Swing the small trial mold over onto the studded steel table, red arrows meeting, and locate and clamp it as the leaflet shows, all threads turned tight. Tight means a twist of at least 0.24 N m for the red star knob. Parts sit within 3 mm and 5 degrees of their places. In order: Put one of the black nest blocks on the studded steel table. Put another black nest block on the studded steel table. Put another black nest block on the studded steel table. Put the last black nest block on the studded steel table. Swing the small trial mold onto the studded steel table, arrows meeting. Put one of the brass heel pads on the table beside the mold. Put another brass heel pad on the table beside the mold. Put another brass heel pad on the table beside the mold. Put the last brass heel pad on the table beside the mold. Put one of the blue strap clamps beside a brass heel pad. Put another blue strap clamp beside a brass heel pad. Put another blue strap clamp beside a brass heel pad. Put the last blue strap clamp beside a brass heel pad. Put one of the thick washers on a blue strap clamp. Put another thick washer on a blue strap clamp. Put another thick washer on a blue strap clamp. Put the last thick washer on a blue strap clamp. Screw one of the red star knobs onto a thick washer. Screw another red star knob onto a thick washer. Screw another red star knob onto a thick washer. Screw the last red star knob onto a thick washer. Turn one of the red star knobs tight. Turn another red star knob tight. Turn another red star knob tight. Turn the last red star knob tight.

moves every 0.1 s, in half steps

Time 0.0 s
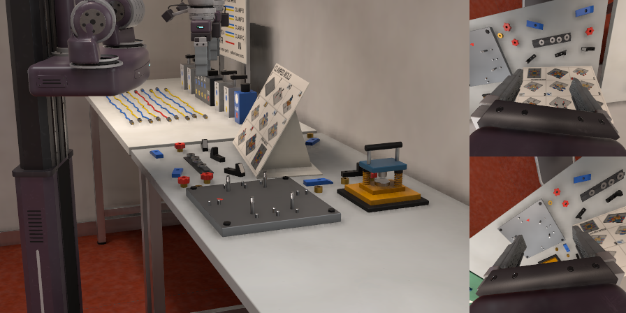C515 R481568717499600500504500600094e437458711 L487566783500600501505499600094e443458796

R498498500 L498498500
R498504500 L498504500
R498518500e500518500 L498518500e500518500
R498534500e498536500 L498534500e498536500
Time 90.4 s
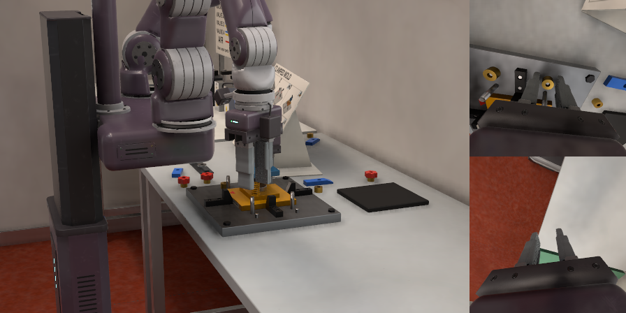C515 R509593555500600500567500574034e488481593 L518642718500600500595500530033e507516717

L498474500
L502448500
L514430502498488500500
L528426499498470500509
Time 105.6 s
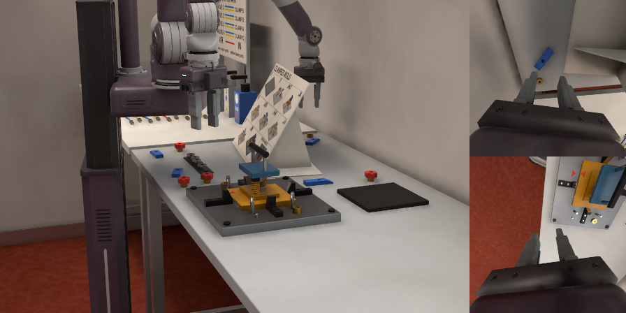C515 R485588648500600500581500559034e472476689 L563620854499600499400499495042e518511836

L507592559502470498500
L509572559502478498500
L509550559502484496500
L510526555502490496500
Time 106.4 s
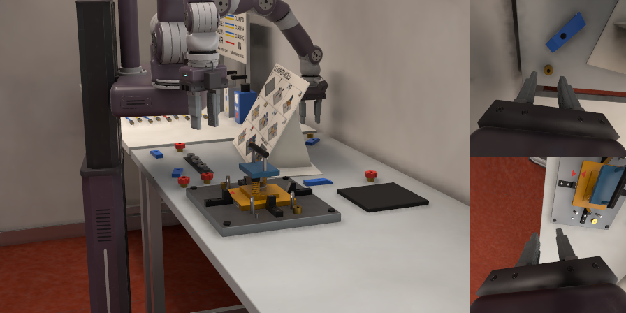C515 R485588648500600500581500559034e472476689 L567635872500600500402500479042e521531847

L500498500500500500500
hold
hold
L498518496
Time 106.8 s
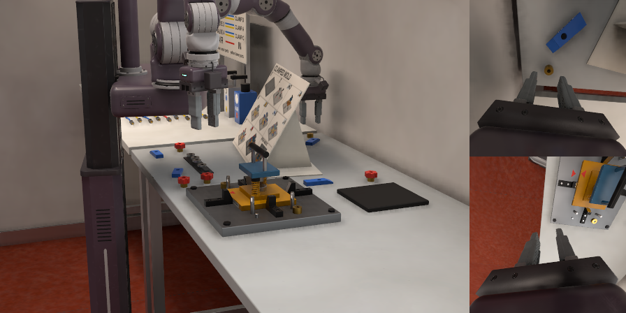C515 R485588648500600500581500559034e473476689 L567635872500600500402500479042e522531848

L497536492
L497544492
L496540496
L498530498
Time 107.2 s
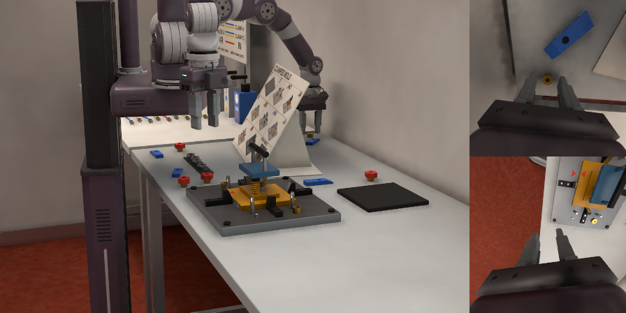C515 R485588648500600500581500559034e473476689 L567644871500600500402500479042e523538847

L498520500
L498510500
hold
hold
L498498500500500498460
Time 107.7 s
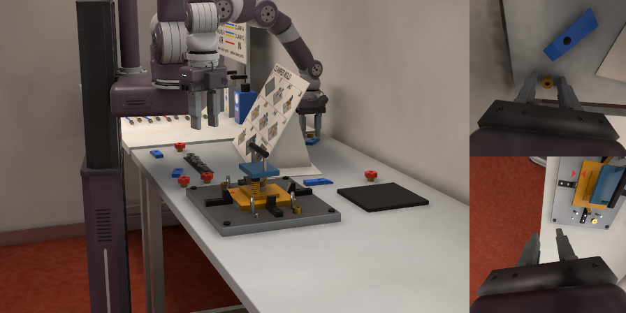C515 R485588648500600500581500559034e472476689 L567646871500600500402500479042e523540848

L498498500500500500460
L498498500500500500469
hold
hold
hold
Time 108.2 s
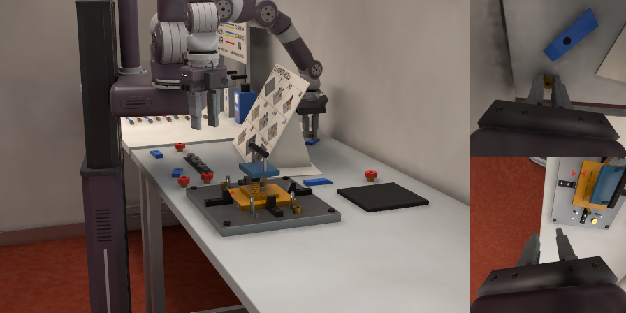C515 R485588648500600500581500559034e472476689 L567646871500600500402500479020e523540848

hold
hold
L497474492
L494448481
L490436463
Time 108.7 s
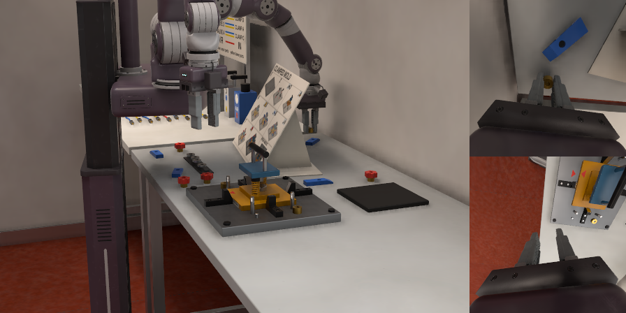C515 R485588648500600500581500559034e472476689 L566640868501600500402501479020e523534846

L488432444
L489416436
L493402433
L495402423498502502500
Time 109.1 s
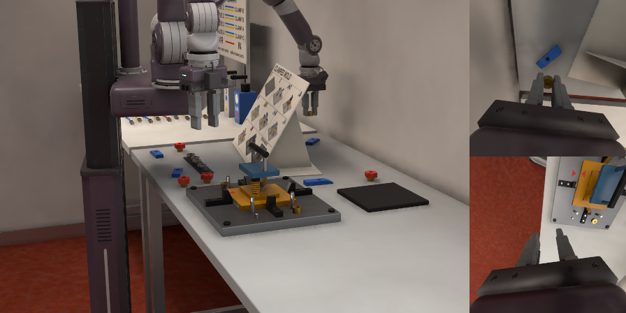C515 R485588648500600500581500559034e472476689 L565622854501600501402501479020e520517838

L494404411
L488408406
L487410402498502502500
L483412401
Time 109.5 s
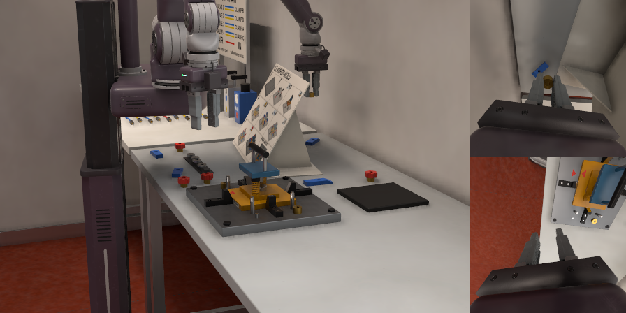C515 R485588648500600500581500559034e473476689 L563603834501600501402501480020e514500825

L481412403498502502500
L476412405
L475412403498502502500
L471420398498504504500
